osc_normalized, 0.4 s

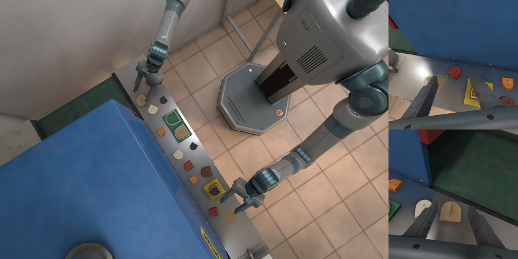R 707 -301 77, 66 21 -72, 30 -95 0, 67. L 632 379 162, 64 24 -73, 35 -94 0, 68. Base. Camera 640 79 1143, -6 -8 -100, -84 54 1

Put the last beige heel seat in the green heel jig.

[0.097, 0.048, -0.254, 0.000, 0.000, 0.000, -0.11, 0.000, 0.000, 0.000, 0.000, 0.000, 0.000, -0.06, 0.000, 0.000, 0.000]
